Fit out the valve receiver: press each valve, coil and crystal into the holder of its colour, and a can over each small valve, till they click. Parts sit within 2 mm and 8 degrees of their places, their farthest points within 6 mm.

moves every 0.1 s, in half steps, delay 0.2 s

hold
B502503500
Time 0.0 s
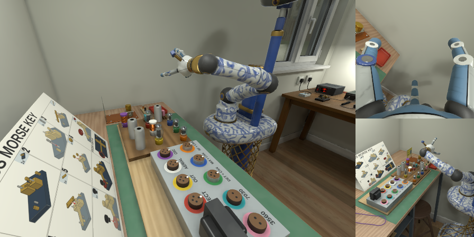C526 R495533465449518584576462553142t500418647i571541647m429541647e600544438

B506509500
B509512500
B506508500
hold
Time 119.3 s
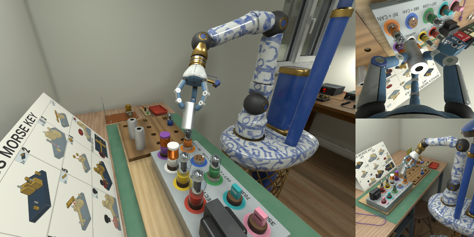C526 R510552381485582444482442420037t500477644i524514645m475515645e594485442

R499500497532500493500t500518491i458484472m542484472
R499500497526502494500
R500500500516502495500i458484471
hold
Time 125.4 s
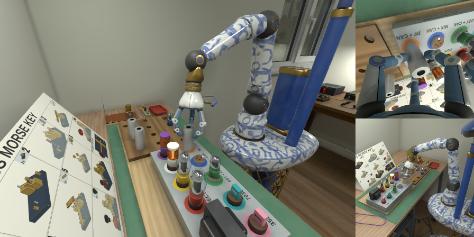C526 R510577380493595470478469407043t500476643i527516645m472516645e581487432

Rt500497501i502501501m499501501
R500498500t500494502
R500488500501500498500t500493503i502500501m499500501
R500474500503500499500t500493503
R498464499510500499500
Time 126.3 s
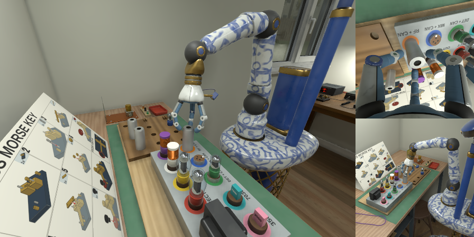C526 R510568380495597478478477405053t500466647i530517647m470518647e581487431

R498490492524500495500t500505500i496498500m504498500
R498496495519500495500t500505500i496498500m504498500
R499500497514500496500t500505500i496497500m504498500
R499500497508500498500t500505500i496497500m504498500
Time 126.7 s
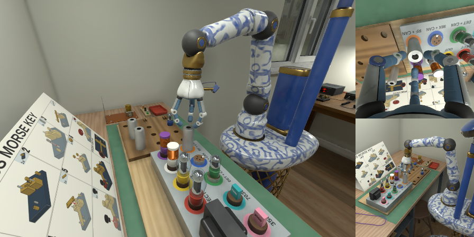C526 R510565379499600495477495403040t500473647i525514647m475515646e576489426

Rt500505500i496497500m504497500
R500500500t500505500i496498500m504497500
Rt500505500i496498500m504497500
Rt500505500i496498500m504498500
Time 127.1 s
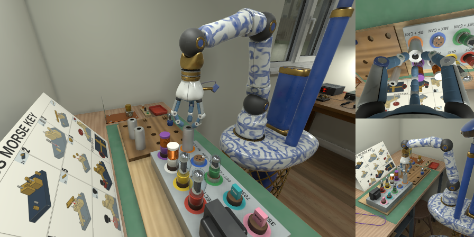C526 R510565378500600500477500403029t500480647i520511647m479512646e574489424

Rt500505500i496498500m504498500
Rt500505500i496498500m504498500
Rt500505500i495497500m504498500
Rt500505500i495497500m504498500
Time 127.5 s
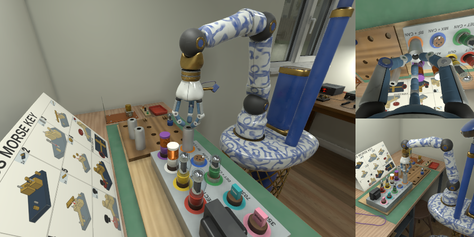C526 R510565379500600500477500403018t500486647i516509647m484509647e574489424

Rt500505500i495497500m504497500
Rt500505500i495497500m504497500
Rt500505500i495497500m505497500
Ri495497500m505498500
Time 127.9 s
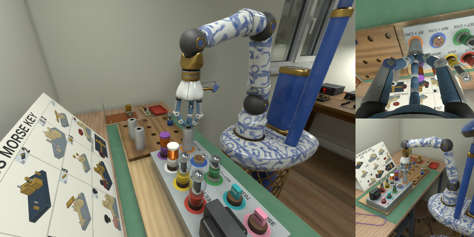C526 R510565379500600500477500403006t500492647i510506647m488507647e574489424

Ri495497500m505497500
Ri496497498m505497499
Rt500505498i493496496m506497497
Ri494496496m505497497
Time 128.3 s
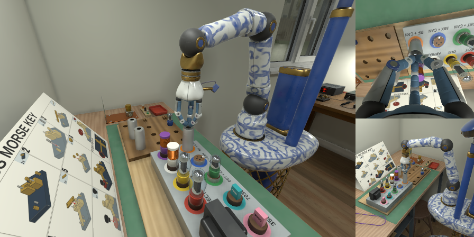C526 R510565379500600500477500403000t500494648i507505649m492505648e574489424

Rm505497497
Rt500505497
hold
Ri494496496m505497497
Ri493496496
R500506500
R501514498m505497497
R501518498i494496497
R502518501t500504498
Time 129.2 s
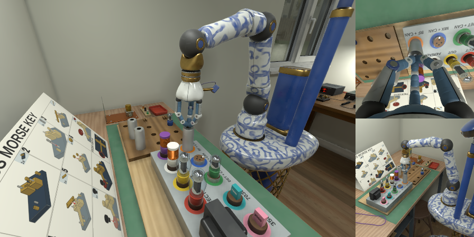C526 R510566378500600500477500403000t500494647i506505648m493504647e574489424

R502520501t500513492i483490488m516491489
R500526500t500526481i468481470m531482472
R498530499t500536469i459476450m540476453
R500530500i459475452
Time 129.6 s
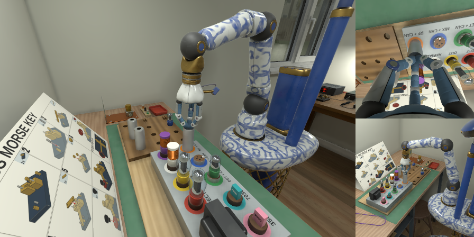C526 R510568378500600499477499403000t500496646i505504646m495504646e574489424

R500530500m539476455
hold
hold
R499536497
R499540497
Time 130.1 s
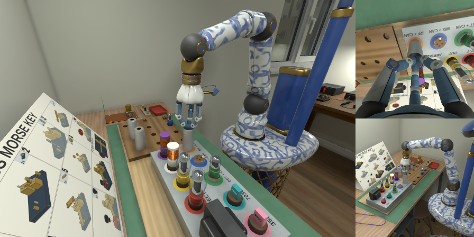C526 R510568379499600499477499403000t500497645i505504646m495504645e574489424

hold
hold
R500518500
R499492502504504498500
R497460510503522499500
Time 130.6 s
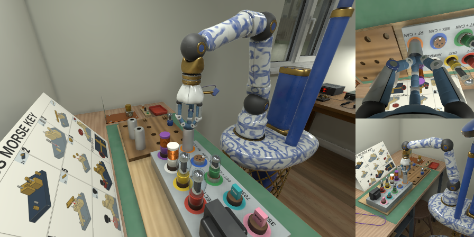C526 R510568379499600499477499403000t500497645i505504646m495504645e574489424

R494434522498540503500m539476455
R487450543493556508500
R480482560490568513500t500534471i460475453m538476456
R481502563488570516500t500522482i470481469m529482471
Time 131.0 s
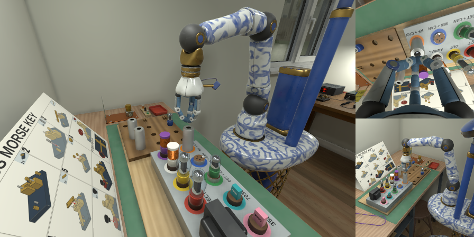C526 R509559382498600498457498410000t500497645i505504646m495504645e577488428

R484506560486572517500t500497496i496496492m504496493
R485508556484570516500t500478501i517508500m484508501
R483508555483572513500t500478502i519511501m481511502
R484510553483572509500
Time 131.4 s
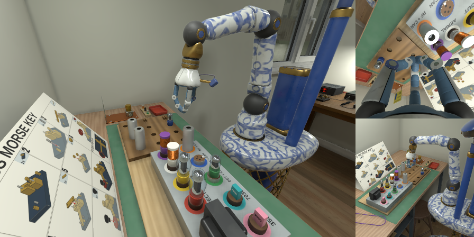C526 R504559395485599492418483446000t500492644i506503644m494503644e586486436

R485512551484574505500
R484512548483574502500
R484512548485576498500
R486512549484576496500
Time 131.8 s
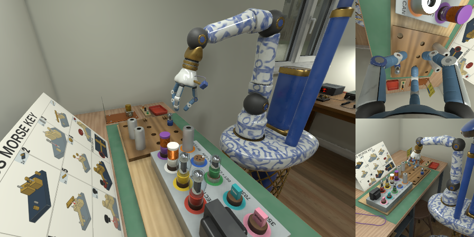C526 R500561406475596491403475500039t500472647i524514646m476514646e590485440

R484516548483576497500
R483516550486576497500
R482516552487576495500
R482518552488574489500
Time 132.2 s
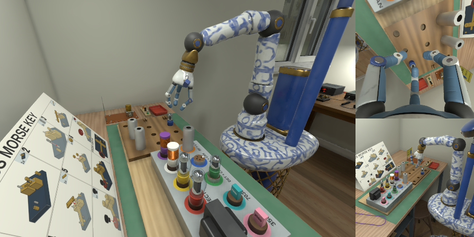C526 R497564417474596493419482556040t500472647i524514646m475514647e589485440

R483520550491572483500
R481524549493570480500
R480528551494570478500
R481532554497566477500
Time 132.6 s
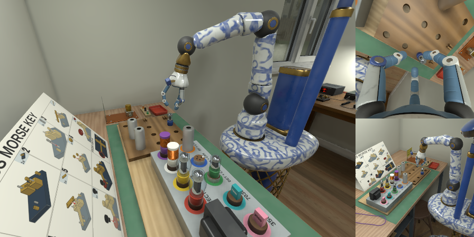C526 R493569429482598498461495592040t500472647i524514646m475514647e580487437

R482536552498560478500
R486538540499548486500
R491534525501534494500
R499520511501518498500
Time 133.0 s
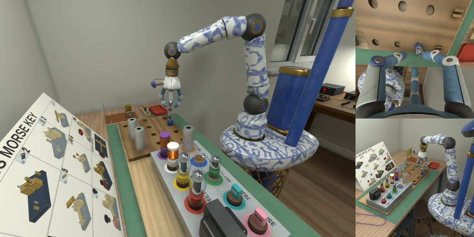C526 R489576440498600500508501600040t500472647i524514646m475514647e566490434

hold
hold
hold
hold
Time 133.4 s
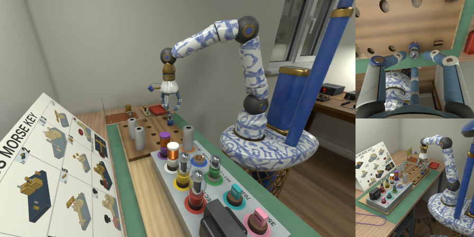C526 R488580442500600500520500598040t500472647i524514646m475514647e564491433

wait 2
R501518498500518500500
R501534498500534500500
R500542500500526500500e486508485
R500540500t500503500i498499500m502499500
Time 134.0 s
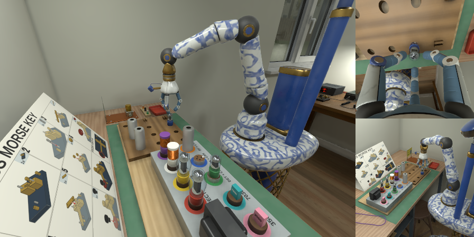C526 R489582442500600500529500596040t500472647i524514646m475514647e563492433

R501534498t500506500i497498500m504498500
R501522498i497498500
R500512500t500506500i497498500m504498500
Rt500506500i497498500m504497500
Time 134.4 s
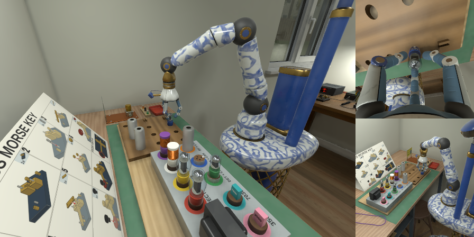C526 R488590442500600500536500593034t500476647i522513646m478513647e560493431

Rt500506500i497498500m504497500
Rt500503500i496498500m504497500
Rt500508496i491495496m509495495
Rt500522487i474485483m527484482
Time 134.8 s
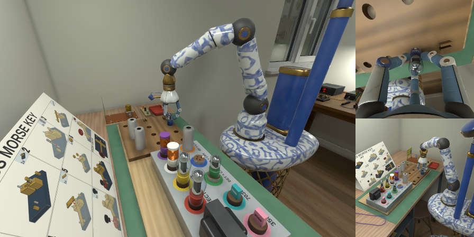C526 R488591442500600500536500593026t500482647i520512647m481511647e560493431

Rt500533476i461477466m539477465
Rt500535474i458476461m542476460
R500496500i459476462
R500476500500496500500t500533476
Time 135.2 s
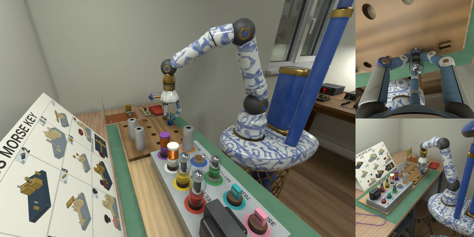C526 R488591442500600500536500593021t500485645i518511645m482510646e560493431

R502452497500490500500
R507428483500470500500
R513412466500448500500
R518416448501434498500
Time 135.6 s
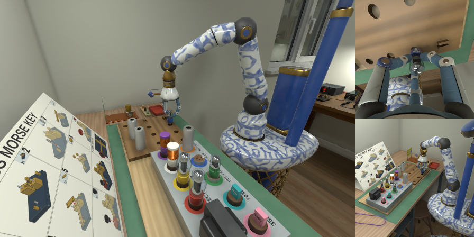C526 R489584441500600500529500596021t500485645i518511645m483510646e564491432

R523426435499424497500
R524438429499420497500
R525448427498420499500
R524458429498422499500
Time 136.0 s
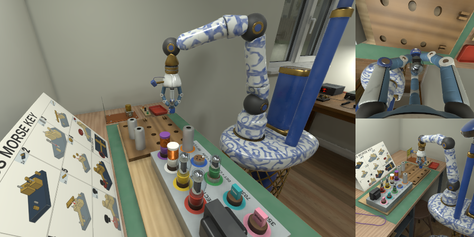C526 R493566429500600500477500597021t500485645i518511645m483510646e573488433

R524464429499420497500
R524470429499420497500
R525474431499420497500
R526478430499420497500
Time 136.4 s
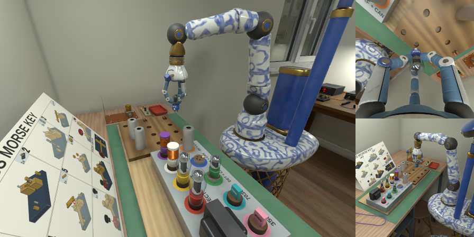C526 R499557413500600500425500566021t500485645i518511645m483510646e577487433

R526482430498422499500
R524486429498420499500t500532477i459476462m542477461
R525488427499420497500
R526492425499420497500
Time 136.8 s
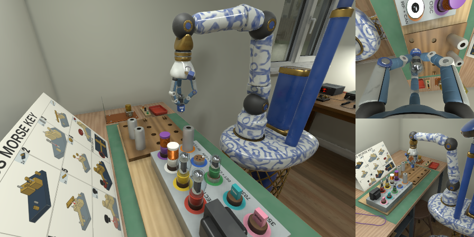C526 R505552398499600500401499511021t500485645i518511645m483510646e578487431

R527496423498418499500
R528504422498420499500
R529512420499422497500
R528526417499420497500
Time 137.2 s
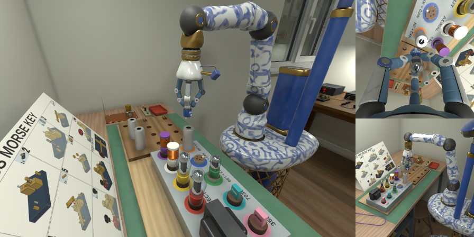C526 R511551381500600500413500451021t500485645i518511645m483510646e576488426

R529544420498420499500
R522568441498426499500
R514582464498436499500
R506574485498452499500
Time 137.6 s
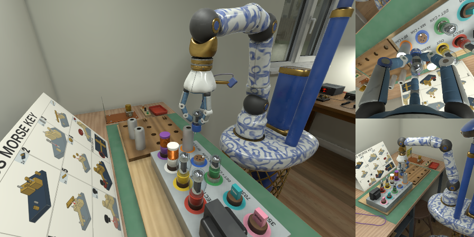C526 R517559364500600501456501410021t500485645i518511645m483510646e573490420

R503552499498470499500m542478460
R501528503500486500500
R500508500499496502500
hold
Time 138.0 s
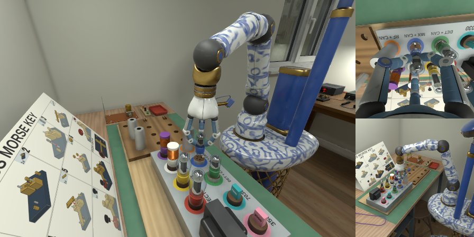C526 R519573361501600500487500401021t500485645i518511645m483511646e570492418

Rt500532478i458477461
hold
hold
hold
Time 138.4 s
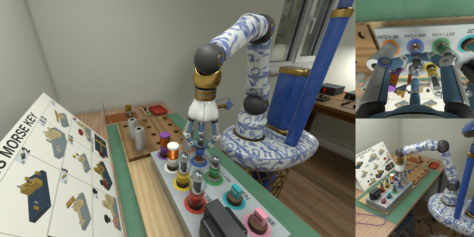C526 R519574360500600500488500401021t500485645i518511645m483511645e571491419

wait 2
R501504503500496500500
R502508504500492500500
R502512504
R502516501500498500500
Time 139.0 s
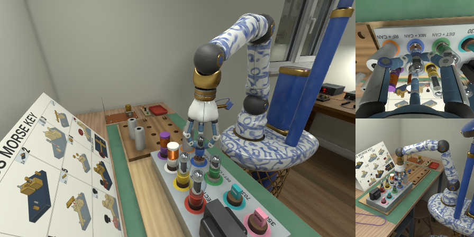C526 R519574361500600500490500401021t500485645i518511645m483511645e571491419

R500518500
R500516500
hold
hold
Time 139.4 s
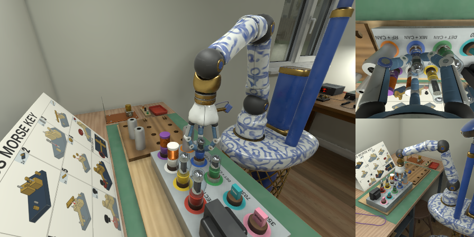C526 R519577361500600500492500400021t500485645i518511645m483511645e570492418

R501514503501500498500
R501522503
R501526503
R501524503t500531478i458478461m542478462
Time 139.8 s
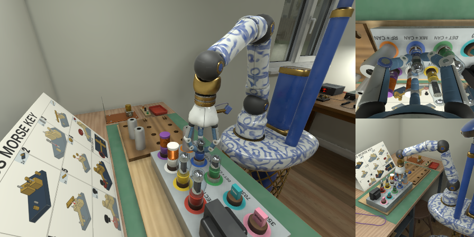C526 R519579361500600500492499400021t500485645i518511645m483511645e570492418

R502526501t500533475i460476464m540476463
R502530501
hold
hold
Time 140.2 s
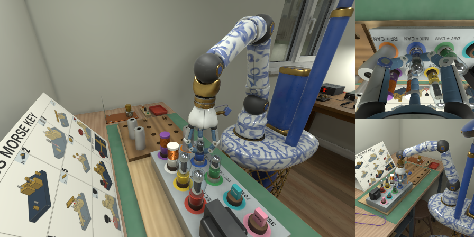C526 R519580361499600499492499400020t500486644i519509644m483511645e570492418

Rt500531478m541476463
Rt500520486i470491476m532489474
R501508487t500520486
R501514487t500484508i504511509m496510508
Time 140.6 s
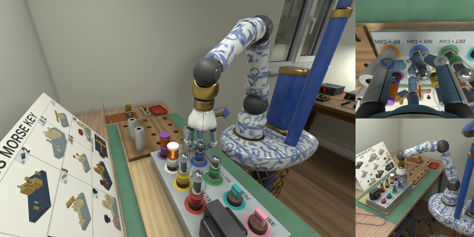C526 R519583363500600500491500400000t500496638i509496638m491497638e569492418

R501520487i503511508m497510507
R501520487i501511507m499510506
Ri496509503m504508503
Ri493507501m506508502
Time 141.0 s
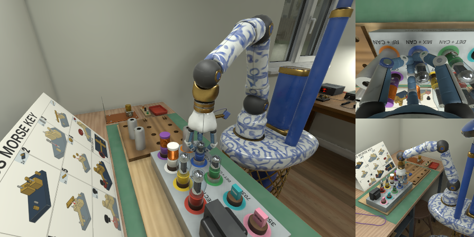C526 R519585363500600500491500400014t500484645i514497644m486497644e569492418

Ri491506501m507507502
Rm508507501
Ri490506500m509506500
R499502497500500500500i488505499m511506500
